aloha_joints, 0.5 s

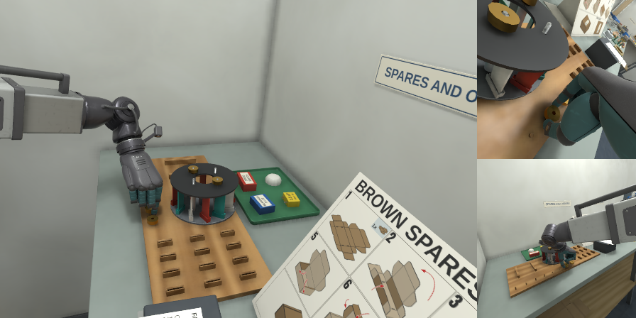R joints -15 77 89 -37 -84 103, 616 38 879, 0 0 -100, 15 -99 0, 8, tips 15 28 122, 15 66 123, 6 36 87, -8 31 78, -18 32 70. Torso joints 705. Base. Camera 439 -605 1335, 49 76 -43, 86 -50 9
[-0.265, 1.346, 0.089, -0.647, -1.460, 1.803, 0.09, 0.015, 0.028, 0.122, 0.015, 0.066, 0.123, 0.006, 0.036, 0.087, -0.008, 0.031, 0.078, -0.018, 0.032, 0.070, 0.705, 0.000, 0.000, 0.000]

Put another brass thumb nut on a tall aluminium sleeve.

[-0.265, 1.346, 0.089, -0.647, -1.460, 1.803, 0.00, 0.016, 0.040, 0.119, 0.016, 0.055, 0.121, 0.006, 0.034, 0.083, -0.008, 0.030, 0.074, -0.017, 0.031, 0.067, 0.705, 0.000, 0.000, 0.000]
